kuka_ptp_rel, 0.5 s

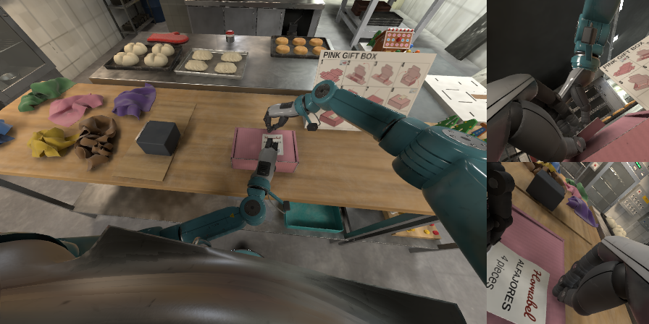R joints 78 14 -85 51 116 -48 -59, 590 -3 87, 4 18 -98, 21 96 18, 0, tips 13 48 122, 22 48 125, 4 49 124. L joints 14 7 -60 100 -79 -57 90, 474 -19 101, 84 -12 -52, -53 -6 -85, 15, tips 15 -32 124, 21 -62 125, 5 -62 125. Torso joints 348. Base. Camera 123 14 541, 54 11 -83, 19 -98 0

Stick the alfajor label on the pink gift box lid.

R: PTP_REL {A1 1.95, A2 6.61, A3 -4.45, A4 13.14, A5 -0.99, A6 4.69, A7 7.11}
R: SET_thumb({thumb_x 0.4, thumb_y -1.7, thumb_z 1.8})
R: SET_index({index_x -0.3, index_y 1.8, index_z 1.4})
R: SET_middle({middle_x -0.6, middle_y 0.7, middle_z 1.1})
L: PTP_REL {A1 -2.74, A2 9.07, A3 1.52, A4 11.01, A5 3.19, A6 -0.05, A7 -2.02}
L: GRIP(21.9)
L: SET_thumb({thumb_x 0.0, thumb_y 1.5, thumb_z 0.9})
